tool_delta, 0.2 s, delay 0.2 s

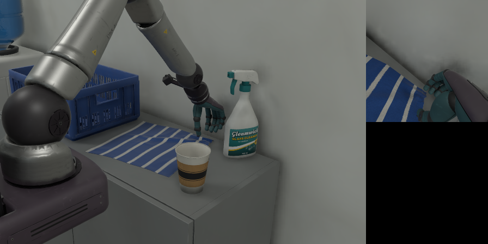R 79 495 1174, -1 100 -1, 60 1 80, 41, tips 14 18 124, 21 75 126, 4 75 126, -13 75 122, -28 77 109. Camera 544, 1 37 93, 100 -2 0

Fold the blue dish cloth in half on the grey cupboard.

R499498530500500495499t500500500i500499500m500500500r500500500l500499500
